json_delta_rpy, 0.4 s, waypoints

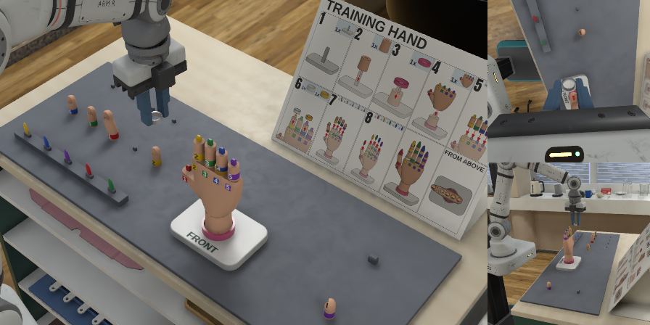R 480 197 1086, 0 1 -100, 100 7 0, 23. Camera -10 -684 1906, 44 58 -68, 79 -61 0

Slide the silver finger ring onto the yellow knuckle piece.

{"arm": {"position": {"x": 18.2, "y": -102.0, "z": 35.3}, "rotation": {"roll": -0.1, "pitch": -0.1, "yaw": 8.8}, "grip": 0.00}}
